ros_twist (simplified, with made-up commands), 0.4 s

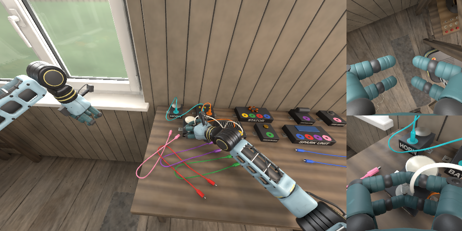R 579 -36 55, 67 56 -48, 64 -77 1, 0, tips 19 -2 107, 19 6 107, -19 5 102, -19 -4 102. L 487 377 146, 16 -6 -98, -34 -94 0, 21, tips 19 19 109, 19 -19 109, -19 -19 109, -19 19 109. Base. Camera 135 8 529, 73 6 -68, 8 -100 0

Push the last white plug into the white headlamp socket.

right_twist: {linear: {x: -0.005, y: -0.003, z: -0.001}, angular: {x: -0.29, y: 0.34, z: 0.00}}
right_gripper: {position: 0.000}
right_thumb: {thumb_x: 0.000, thumb_y: 0.000, thumb_z: 0.000}
right_index: {index_x: 0.000, index_y: -0.003, index_z: -0.002}
right_middle: {middle_x: 0.000, middle_y: 0.001, middle_z: 0.006}
right_ring: {ring_x: 0.000, ring_y: -0.002, ring_z: 0.006}
left_twist: {linear: {x: 0.000, y: 0.000, z: 0.000}, angular: {x: 0.00, y: 0.00, z: 0.00}}
left_gripper: {position: 0.021}
left_thumb: {thumb_x: 0.000, thumb_y: 0.000, thumb_z: 0.000}
left_index: {index_x: 0.000, index_y: 0.000, index_z: 0.000}
left_middle: {middle_x: 0.000, middle_y: 0.000, middle_z: 0.000}
left_ring: {ring_x: 0.000, ring_y: 0.000, ring_z: 0.000}
cmd_vel: {linear: {x: 0.000, y: 0.000}, angular: {z: 0.000}}
